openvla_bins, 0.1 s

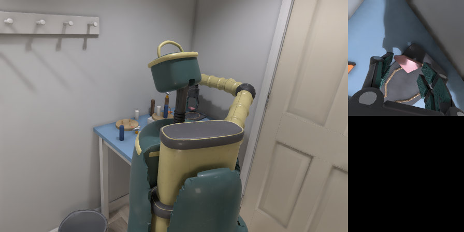R 136 -72 1916, -10 91 40, 96 19 -20, 65. Base. Camera 736, 9 -91 -39

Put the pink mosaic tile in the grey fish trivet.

132 131 123 125 162 143 124 128 128 128
